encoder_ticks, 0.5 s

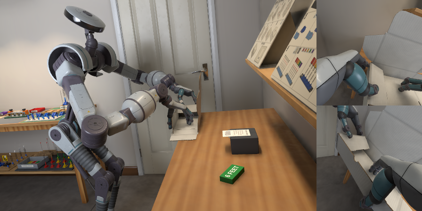R joints 64 41 -56 121 37 -71 34, 615 -39 22, -2 4 -100, 85 53 0, 99, tips 21 -2 153, 30 119 155, 7 116 153. L joints 51 63 -44 124 38 -44 96, 651 183 80, 15 -70 -70, -94 -32 12, 80, tips 30 -19 153, 29 -119 157, 6 -119 155. Torso joints 448. Base. Camera 872 -1488 495, -24 94 -23, 97 22 -13
2773,2514,1412,3424,2468,1244,2431,99,21,-2,153,30,119,155,7,116,153,2634,2770,1545,3456,2479,1545,3143,80,30,-19,153,29,-119,157,6,-119,155,448,0,0,2048

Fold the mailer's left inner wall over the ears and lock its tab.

2777,2507,1406,3400,2493,1232,2424,99,22,-1,153,30,119,155,6,117,154,2719,2733,1496,3476,2467,1339,3102,56,23,-31,152,30,-115,157,6,-116,155,448,0,0,2048
